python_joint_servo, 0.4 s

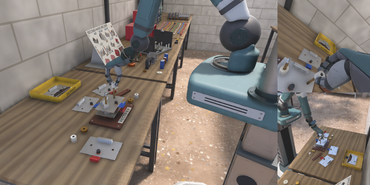R joints -8 34 132 -25 3, 520 84 152, 4 4 -100, 99 10 4, 13, tips 15 32 124, 24 59 126, 6 60 125. Torso joints 763. Base. Camera -23 687 552, 48 -73 -49, -83 -56 2
arm.servo_j([-0.143, 0.589, 2.298, -0.431, 0.058])
arm.gripper.move(0.013)
arm.move_thumb(0.015, 0.032, 0.124)
arm.move_index(0.024, 0.059, 0.126)
arm.move_middle(0.006, 0.060, 0.125)
torso.move(0.763)
base.move(0.000, 0.000, 0.000)

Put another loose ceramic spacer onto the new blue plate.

arm.servo_j([-0.143, 0.749, 2.253, -0.546, 0.058])
arm.gripper.move(0.001)
arm.move_thumb(0.017, 0.043, 0.121)
arm.move_index(0.022, 0.051, 0.124)
arm.move_middle(0.007, 0.056, 0.124)
